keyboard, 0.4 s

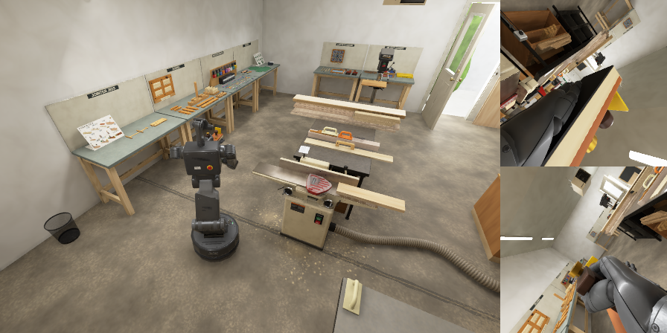R -458 1128 2086, -48 -16 86, 88 -7 48, 0, tips 17 48 116, 21 53 124, 5 35 119, -11 42 118, -27 54 109. L -381 1191 2175, 42 -88 21, -79 -47 -40, 28, tips 50 -106 74, 27 -143 97, 4 -153 102, -18 -145 98, -40 -122 85. Base. Camera 2289, -1 59 80, 100 1 0

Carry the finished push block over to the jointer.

B -6 -11 0.0
